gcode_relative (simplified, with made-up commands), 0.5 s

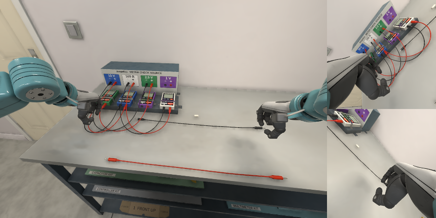R 509 -291 114, -1 -10 -100, 100 -2 0, 10, tips 18 29 106, 18 64 107, 6 44 74. L 507 291 115, -1 9 -100, -100 0 1, 10, tips 17 -30 106, 18 -65 108, 6 -43 74. Base. Head 6 38. Camera 194 9 421, 79 8 -61, 10 -100 0

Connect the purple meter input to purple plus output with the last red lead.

T1 G91 G1 X0.0 Y0.0 Z0.0 A0.0 B0.0 C0.0 S10.2
T2 G91 G1 X0.0 Y0.0 Z0.0 A0.0 B0.0 C0.0 S9.3
M100 (base) -92.0 -52.8 -0.1
